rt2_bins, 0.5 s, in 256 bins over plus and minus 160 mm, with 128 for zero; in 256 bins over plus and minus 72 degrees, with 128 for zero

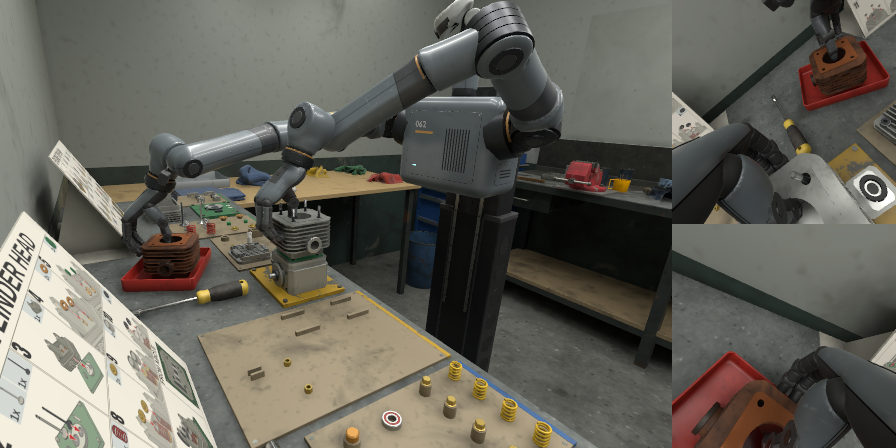R 781 -302 63, -21 13 -97, 83 -49 -25, 44, tips 17 17 123, 26 77 124, 6 77 124, -15 77 121. L 586 -50 137, -24 3 -97, -96 12 25, 23, tips 17 -26 123, 25 -66 125, 6 -66 124, -14 -65 121. Base. Camera 977 583 379, -62 -73 -29, -77 64 4

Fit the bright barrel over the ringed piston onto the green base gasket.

0 128 128 128 128 128 128 139 128 128 128 128 128 128 128 128 128 128 128 128 128 128 118 128 128 128 233 128 128 128 128 128 128 128 128 128 128 128 128 128 128 128
